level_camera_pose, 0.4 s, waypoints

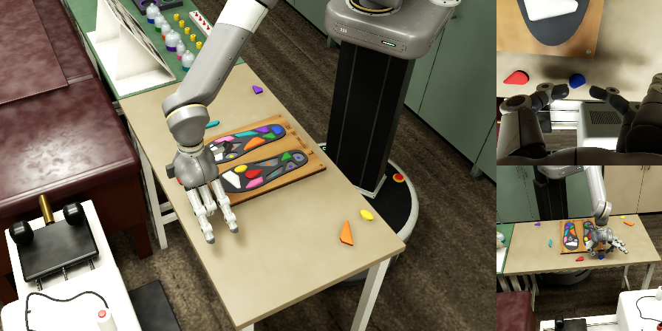R -126 951 791, 3 100 -5, 49 -6 -87, 33, tips 0 -29 158, 30 125 157, 0 27 160, -30 124 157. Base. Camera 986, 0 72 69, 100 1 0
R469738448503600495549494413033t500500500i500500500m500500500r500500500 B500500500

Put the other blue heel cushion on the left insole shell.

R469745448503600495549494413033
